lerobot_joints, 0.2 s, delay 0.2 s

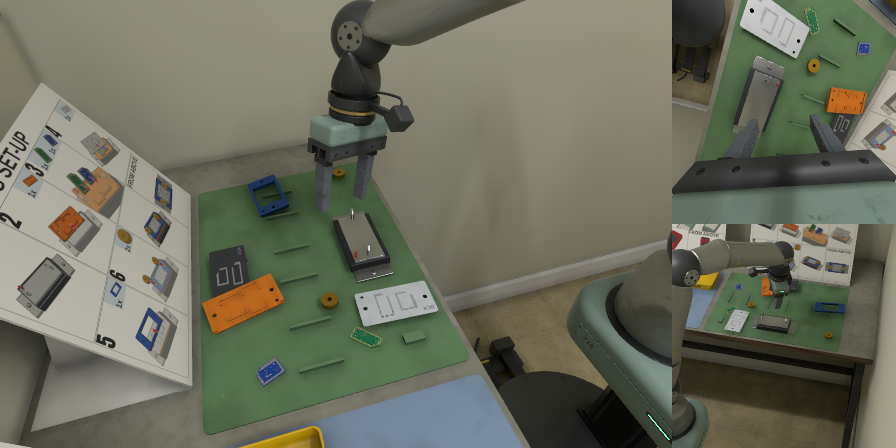R joints 34 16 0 99 16 61 20, 485 -239 114, 21 15 -97, 86 45 25, 69. Torso joints 403. Camera 596 238 498, -15 -73 -67, -97 26 -6
{"j1.pos": 34.0, "j2.pos": 15.8, "j3.pos": -0.4, "j4.pos": 98.9, "j5.pos": 16.2, "j6.pos": 61.2, "j7.pos": 20.4, "grip.pos": 62, "t1.pos": 402.7}

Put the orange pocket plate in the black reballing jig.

{"j1.pos": 30.6, "j2.pos": 15.7, "j3.pos": -2.4, "j4.pos": 102.1, "j5.pos": 30.2, "j6.pos": 50.3, "j7.pos": 49.5, "grip.pos": 62, "t1.pos": 402.7}
